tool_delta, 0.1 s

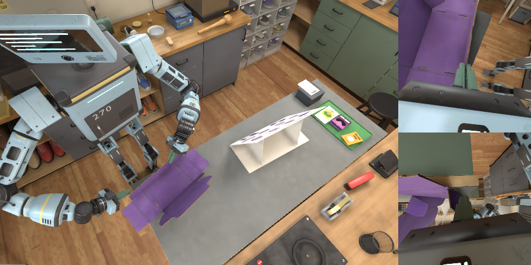R -341 1077 339, 65 50 58, -71 12 69, 0. L -142 1059 501, -39 77 -51, -71 10 70, 3. Base. Camera 1114, 0 84 54, 100 -1 0

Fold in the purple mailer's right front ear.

R498485512500500500540 L496500505500500500497 B500500500
